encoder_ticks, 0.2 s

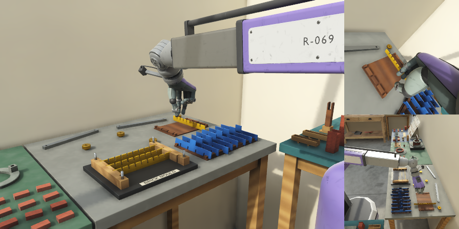R joints -2 84 216 -36 -68 70, 815 -70 75, 1 -2 -100, 51 -86 2, 15, tips 15 33 122, 23 62 123, 6 63 123, -9 31 79, -18 32 70. Torso joints 697. Base. Camera -6 438 337, 83 -49 -27, -51 -86 -1
2028,3007,216,1639,1273,2848,15,15,33,122,23,62,123,6,63,123,-9,31,79,-18,32,70,697,0,0,2048

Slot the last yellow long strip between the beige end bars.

2048,3011,254,1629,1214,2923,15,15,33,122,23,63,123,6,63,122,-9,31,78,-18,32,71,697,0,0,2048
